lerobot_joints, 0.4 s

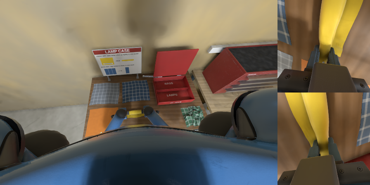R joints -31 -19 102 -9 -70 -56, 333 -98 32, 27 0 -96, 96 0 27, 24. L joints -30 -19 102 -7 -69 -58, 334 101 31, 27 -1 -96, -96 0 -27, 24. Torso joints 834. Base. Head -6 63. Camera 93 -6 920, 45 -5 -89, -10 -99 0
{"right_j1.pos": -31.5, "right_j2.pos": -19.2, "right_j3.pos": 102.0, "right_j4.pos": -8.8, "right_j5.pos": -69.7, "right_j6.pos": -56.4, "right_grip.pos": 26, "left_j1.pos": -30.0, "left_j2.pos": -19.4, "left_j3.pos": 102.1, "left_j4.pos": -7.5, "left_j5.pos": -69.1, "left_j6.pos": -58.0, "left_grip.pos": 26, "t1.pos": 834.1, "forward.pos": 0.0, "left.pos": 0.0, "turn_left.pos": 0.0, "pan.pos": -5.8, "tilt.pos": 62.9}

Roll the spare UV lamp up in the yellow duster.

{"right_j1.pos": -41.9, "right_j2.pos": -25.2, "right_j3.pos": 100.8, "right_j4.pos": -26.7, "right_j5.pos": -53.8, "right_j6.pos": -36.2, "right_grip.pos": 18, "left_j1.pos": -39.8, "left_j2.pos": -25.5, "left_j3.pos": 101.2, "left_j4.pos": -24.6, "left_j5.pos": -52.5, "left_j6.pos": -39.2, "left_grip.pos": 17, "t1.pos": 834.1, "forward.pos": -0.2, "left.pos": 0.0, "turn_left.pos": 0.0, "pan.pos": -5.9, "tilt.pos": 62.9}
